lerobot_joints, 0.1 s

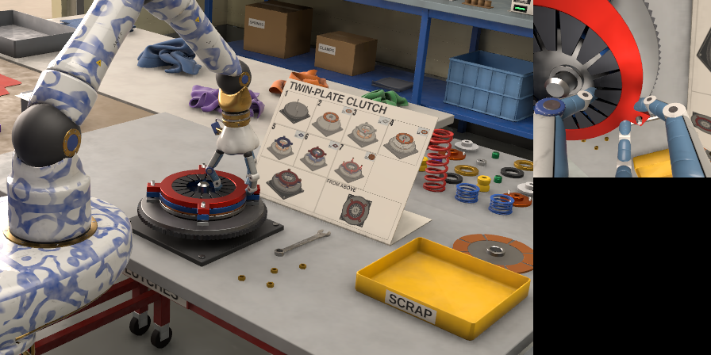R joints -16 41 -17 99 10 38 40, 560 8 101, 7 -8 -99, 70 -70 11, 45, tips 0 -45 146, 17 16 144, -18 16 144. Torso joints 594. Base. Camera -721 -1141 822, 71 60 -37, 66 -75 6
{"j1.pos": -15.7, "j2.pos": 40.6, "j3.pos": -16.8, "j4.pos": 99.5, "j5.pos": 10.1, "j6.pos": 37.7, "j7.pos": 40.3, "grip.pos": 32, "thumb_x.pos": 0.0, "thumb_y.pos": -45.1, "thumb_z.pos": 146.1, "index_x.pos": 16.6, "index_y.pos": 15.6, "index_z.pos": 143.6, "middle_x.pos": -17.9, "middle_y.pos": 15.6, "middle_z.pos": 143.6, "t1.pos": 593.8, "forward.pos": 0.0, "left.pos": 0.0, "turn_left.pos": 0.0}

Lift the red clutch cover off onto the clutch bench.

{"j1.pos": -15.4, "j2.pos": 40.3, "j3.pos": -16.6, "j4.pos": 99.2, "j5.pos": 10.3, "j6.pos": 38.7, "j7.pos": 39.9, "grip.pos": 21, "thumb_x.pos": 0.0, "thumb_y.pos": -10.6, "thumb_z.pos": 135.2, "index_x.pos": -8.3, "index_y.pos": -6.5, "index_z.pos": 124.6, "middle_x.pos": 8.1, "middle_y.pos": -6.4, "middle_z.pos": 124.6, "t1.pos": 594.1, "forward.pos": -0.1, "left.pos": 0.0, "turn_left.pos": 0.0}
